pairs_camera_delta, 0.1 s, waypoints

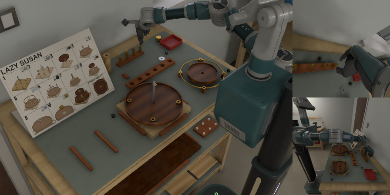R -31 -288 1667, 0 71 70, -22 -69 69, 13, tips 15 27 124, 16 66 125, 6 44 75, -10 40 66, -22 39 59. Base. Camera 1066, 0 -71 -70

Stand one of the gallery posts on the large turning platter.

position x=+0 y=+24 z=+25 rotation rx=+0.1 ry=+0.1 rz=+0.1 grip=-1 index index_x=+0 index_y=+0 index_z=+0 middle middle_x=+1 middle_y=+0 middle_z=+0 ring ring_x=+0 ring_y=+0 ring_z=+0 little little_x=+0 little_y=+0 little_z=+0 | base forward=+1 left=-1 turn_left=+0.0
